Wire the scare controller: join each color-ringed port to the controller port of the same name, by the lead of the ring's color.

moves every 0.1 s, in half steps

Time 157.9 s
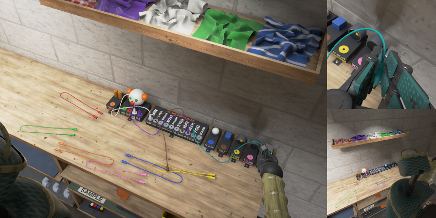C548 R614808451519556581598492483011e564723301

R537512532548522492500e505492550
R524510532546520490500e506496567
R509514529544518490500e507514575
R502514527542516491500e506522586
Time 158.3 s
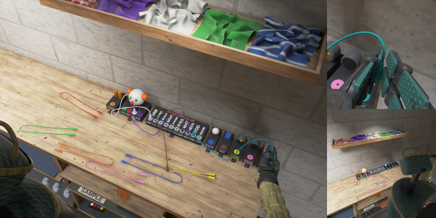C548 R624812456534526590594495466011e565718316

R499522524539514491500e503528598
R498532523535512492500e501538608
R497542518531510493500e498550611
R493558514519506495500e495558598
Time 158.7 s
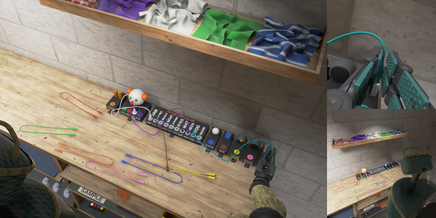C548 R625819460542502591591500458011e565722335

R491566505
R492550494
R494530487
R497514490
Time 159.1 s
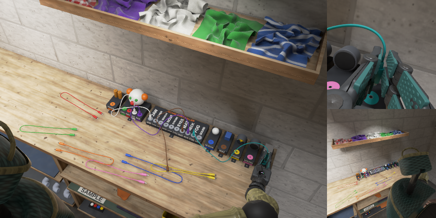C548 R624828459543500590590500457011e564729343

hold
hold
hold
hold
